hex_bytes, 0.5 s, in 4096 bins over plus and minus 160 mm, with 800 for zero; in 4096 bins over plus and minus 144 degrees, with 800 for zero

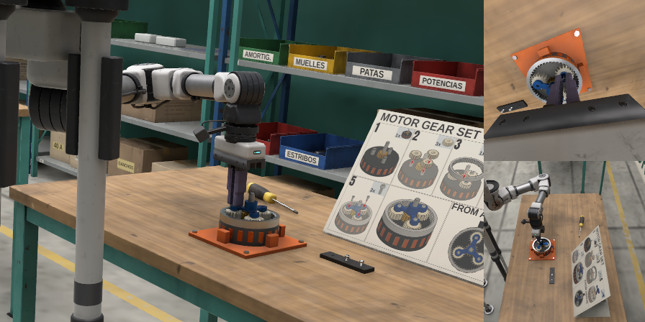R 20 382 1572, 1 100 0, -60 0 80, 8. Base. Camera 464, 2 19 98, 100 -9 0

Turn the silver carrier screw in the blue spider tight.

8017FC8027FD7FEB67FFF800800800
